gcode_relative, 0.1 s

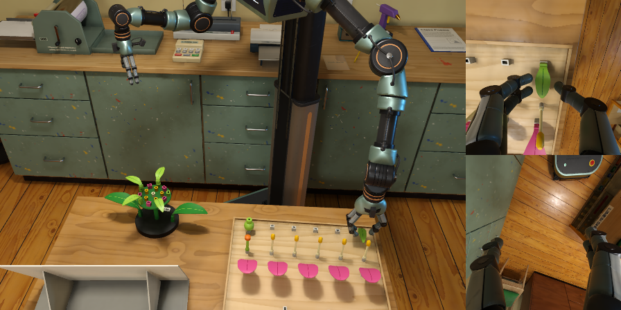R 480 -329 244, 0 0 -100, 0 100 0, 126, tips 0 -75 146, 12 74 147, -12 74 147. L 37 641 59, 0 -1 -100, -85 52 0, 34, tips 0 26 146, 12 -25 146, -12 -25 147. Base. Camera 822 1311 1111, -35 -70 -62, -90 44 0

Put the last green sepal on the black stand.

T2 G91 G1 X0.0 Y0.0 Z0.0 A0.0 B0.0 C0.0 S34.0
